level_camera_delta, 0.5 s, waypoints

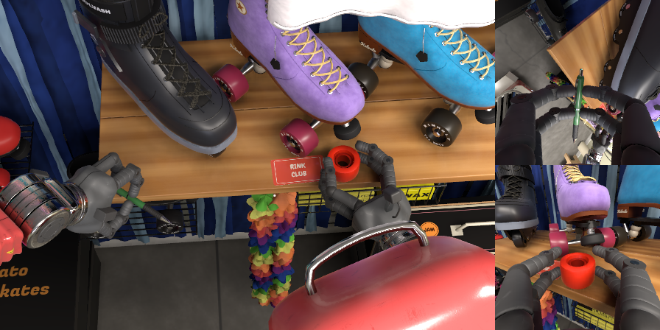R 145 1112 635, -47 4 88, 88 0 47, 45, tips 18 -31 146, 18 31 147, -18 33 147, -18 -33 147. L -207 1060 553, 34 79 52, 41 -62 67, 7, tips 18 13 130, 18 -10 130, -18 -10 130, -18 11 130. Camera 1141, -1 87 49, 100 1 0

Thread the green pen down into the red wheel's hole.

R500500500500500500501t500500500i500500500m500474493r500525493 L531475484550530487493t500497498i500504498m500503498r500495498
